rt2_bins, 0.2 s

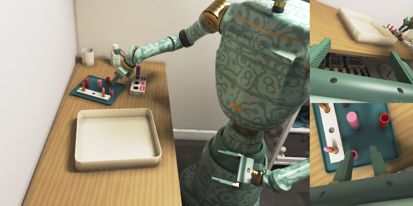R 328 -605 86, 26 -46 -85, -87 -50 1, 32. L 350 104 100, 51 -86 -7, -84 -51 19, 110. Camera 1052 468 904, -56 -58 -59, -76 64 9

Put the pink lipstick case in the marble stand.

0 142 130 116 128 128 133 181 128 128 128 128 128 128 0
